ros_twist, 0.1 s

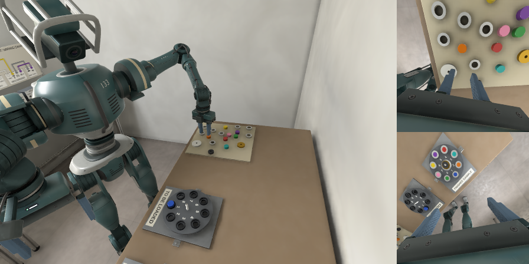R 476 -272 1165, 0 0 -100, -18 -98 0, 110. L 274 411 944, 0 -1 -100, 99 12 0, 37. Base. Camera 866 -233 1542, -58 59 -56, 75 66 -9

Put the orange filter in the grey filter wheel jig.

right_twist: {linear: {x: 0.000, y: 0.000, z: 0.000}, angular: {x: 0.00, y: 0.00, z: 0.00}}
right_gripper: {position: 0.110}
left_twist: {linear: {x: -0.046, y: 0.119, z: -0.088}, angular: {x: 0.00, y: 0.00, z: 0.00}}
left_gripper: {position: 0.037}
cmd_vel: {linear: {x: 0.000, y: 0.000}, angular: {z: 0.00}}
